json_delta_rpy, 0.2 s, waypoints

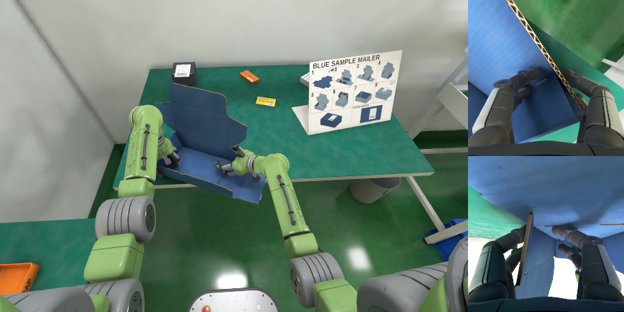R 608 1 28, 54 60 -59, -78 63 -8, 32, tips 19 -31 147, 18 17 143, -18 29 146, -18 -34 147. L 593 230 25, 0 0 -100, -51 86 0, 31, tips 19 32 146, 18 -15 146, -18 -33 146, -18 37 147. Base. Camera 106 -4 724, 60 -3 -80, -5 -100 0

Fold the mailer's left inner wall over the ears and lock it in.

{"right": {"position": {"x": -2.7, "y": 1.5, "z": -8.3}, "rotation": {"roll": -0.2, "pitch": 0.3, "yaw": 0.2}, "grip": 0.31, "thumb": {"thumb_x": 0.0, "thumb_y": 1.8, "thumb_z": -0.2}, "index": {"index_x": 0.0, "index_y": 8.6, "index_z": 3.0}, "middle": {"middle_x": 0.0, "middle_y": -0.6, "middle_z": 0.0}, "ring": {"ring_x": 0.0, "ring_y": 2.1, "ring_z": -0.3}}, "left": {"position": {"x": -0.1, "y": -0.1, "z": -1.2}, "rotation": {"roll": -0.1, "pitch": 0.1, "yaw": 0.2}, "grip": 0.23, "thumb": {"thumb_x": 0.0, "thumb_y": -0.1, "thumb_z": -0.1}, "index": {"index_x": 0.0, "index_y": 3.6, "index_z": 0.0}, "middle": {"middle_x": 0.0, "middle_y": -0.4, "middle_z": 0.1}, "ring": {"ring_x": 0.0, "ring_y": -1.2, "ring_z": 0.0}}, "base": {"forward": -0.1, "left": 0.0, "turn_left": 0.0}}
